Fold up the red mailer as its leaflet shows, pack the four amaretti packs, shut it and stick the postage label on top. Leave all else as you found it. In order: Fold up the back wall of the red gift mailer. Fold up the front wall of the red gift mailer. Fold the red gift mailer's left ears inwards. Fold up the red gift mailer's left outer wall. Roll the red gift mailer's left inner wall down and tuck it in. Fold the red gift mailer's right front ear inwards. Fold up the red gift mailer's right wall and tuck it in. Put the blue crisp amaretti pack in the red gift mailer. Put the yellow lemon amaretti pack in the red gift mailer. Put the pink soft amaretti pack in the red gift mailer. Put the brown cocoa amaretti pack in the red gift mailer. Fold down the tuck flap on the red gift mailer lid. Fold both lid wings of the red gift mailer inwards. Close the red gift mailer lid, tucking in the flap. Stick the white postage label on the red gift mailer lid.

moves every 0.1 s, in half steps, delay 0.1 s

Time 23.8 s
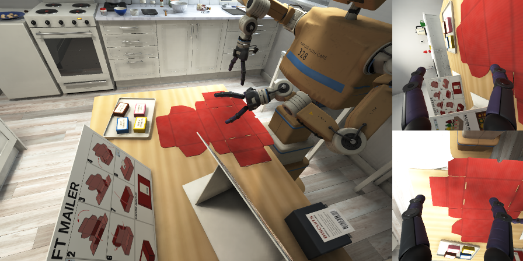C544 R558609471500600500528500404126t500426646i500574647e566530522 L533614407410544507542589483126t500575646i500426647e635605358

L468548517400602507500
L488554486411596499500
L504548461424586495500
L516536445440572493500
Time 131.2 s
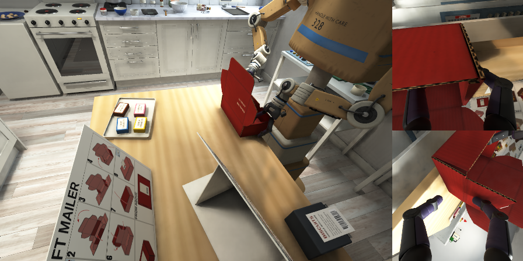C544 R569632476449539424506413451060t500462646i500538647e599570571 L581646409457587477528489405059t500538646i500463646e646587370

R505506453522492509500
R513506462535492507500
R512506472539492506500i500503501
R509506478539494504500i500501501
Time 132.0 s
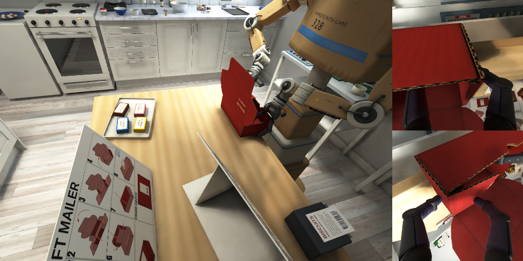C544 R569634462452560436521437425063t500461646i500540646e590572559 L581646409457587477528489405059t500538646i500463646e647587370

Ri500494499
R505500495502498500500i500496500
hold
Rt500506500i500498500
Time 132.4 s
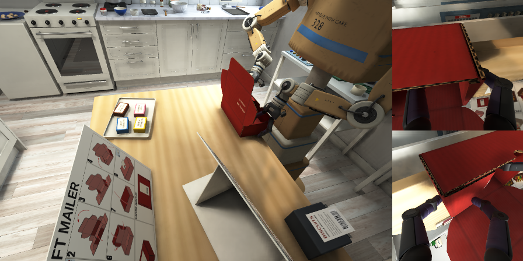C544 R569635462452566442523446419058t500461646i500536646e588572556 L581647409457587477528489405059t500538646i500463646e647587370

Rt500505500i500499500
R505502493502498498500t500507500i500498500
R501510490514496500500t500509499i500497500
R496516488529494502500
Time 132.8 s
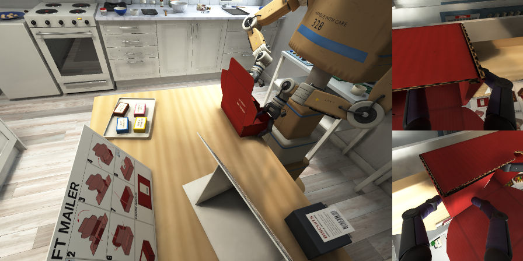C544 R569635461452566442523446419058t500460646i500535646e588571556 L581647409457587477528489405059t500538646i500463646e647587370

R496518488535494501500
R498520488536496501500t500506500
R499518492537498503500
R499518496537498503500t500507500i500497500
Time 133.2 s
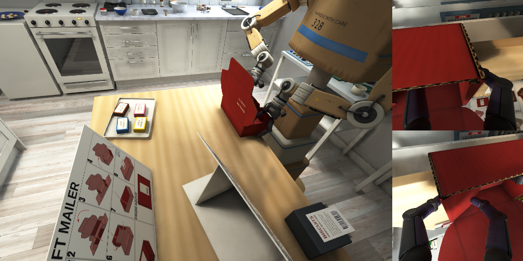C544 R568639461453577458527467410054t500463645i500534646e584572548 L581647409457587477528489405059t500538646i500463646e646587370

R500518498536498501500t500508499i500496499
R500518500536498501500i500494499
R500518502539500502500t500512498i500489498
R501516504536500501500t500513498i500489498 Li500474501
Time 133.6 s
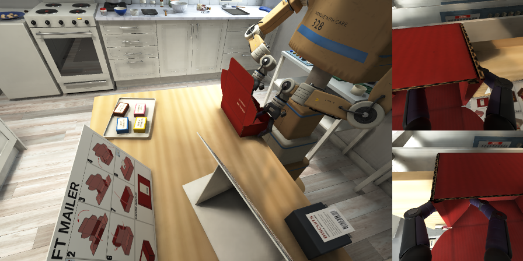C544 R567642461452585478529492405049t500466645i500532645e592582538 L581647409457587477528489405059t500538646i500462646e647587370

R501510508522500501500t500513498i500489498
R501506510506500499500t500514497i500489498
R499500510487500496500t500514497i500488498
R500498512475500492500t500514497i500487497
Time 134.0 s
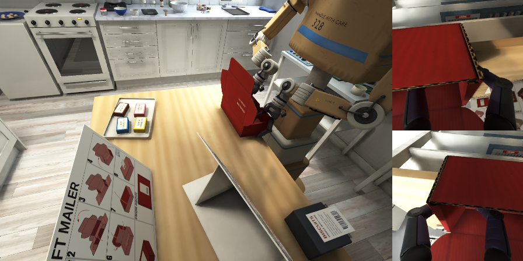C544 R567644462452587492528507404033t500474645i500524644e597586531 L581647409457587478528489405060t500538646i500462646e647587370

R500496512468500491500t500514497i500486497e469470567 Li500475501
R502496512466500491500t500514496i500486496
R502498512464500489500t500515496i500486496
R500498512466498489500t500515495i500483493
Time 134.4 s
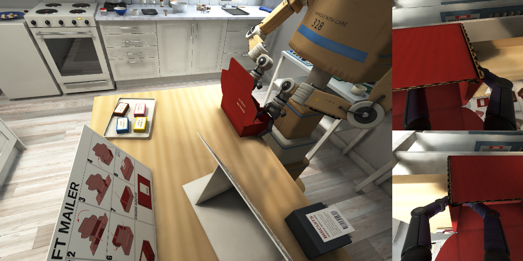C544 R566644464457586474528486405020t500481644i500518644e592581543 L581647409457587478528489405059t500538646i500463646e647587370

R501498510476498491500t500515495i500480492
R501498508487500496500t500515495i500477490
R501498506494500499500i500475489
R501500506494500499500t500515494i500472487
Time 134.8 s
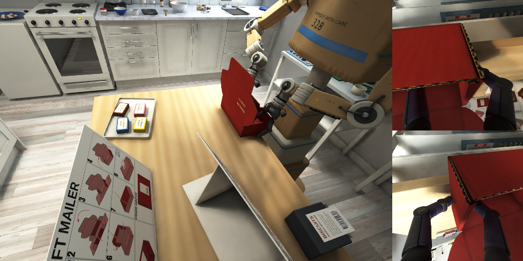C544 R566644465462583459527468409018t500485644i500519646e591576553 L581647409457587478528489405059t500538646i500463646e647587370

R501498508481500495500t500515494i500470486
R501498510473500492500t500516493i500469484
R501496508479500493500i500467483 Li500475501
R501496506t500516493i500466482
